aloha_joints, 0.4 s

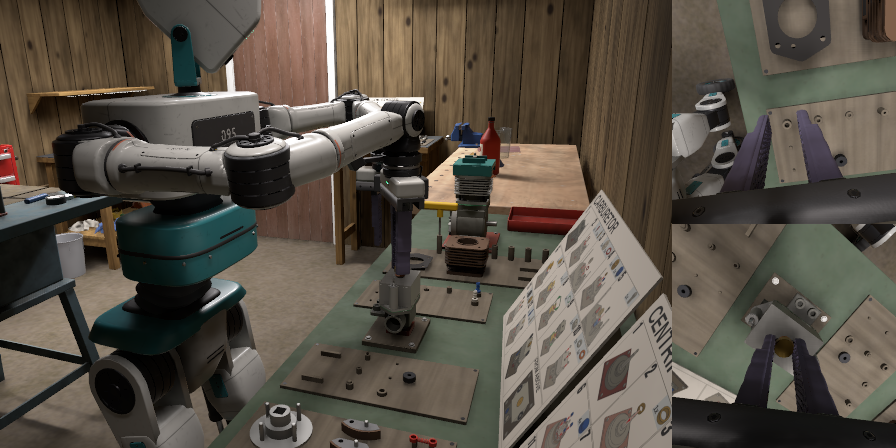R joints 89 5 -81 76 -93 99 -139, 474 27 133, 0 0 -100, -51 86 0, 21. L joints 98 64 -98 124 -88 88 -29, 372 264 96, 0 0 -100, 100 3 0, 30. Torso joints 390. Base. Camera 732 -863 480, -38 88 -28, 92 39 -3
[1.703, 1.121, -1.702, 2.158, -1.529, 1.528, -0.511, 0.24, 1.560, 0.084, -1.415, 1.333, -1.615, 1.721, -2.427, 0.16, 0.390, 0.000, 0.000, 0.000]

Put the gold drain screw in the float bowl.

[1.703, 1.121, -1.702, 2.157, -1.529, 1.528, -0.512, 0.24, 1.555, 0.085, -1.411, 1.335, -1.620, 1.721, -1.719, 0.08, 0.390, 0.000, 0.000, 0.000]
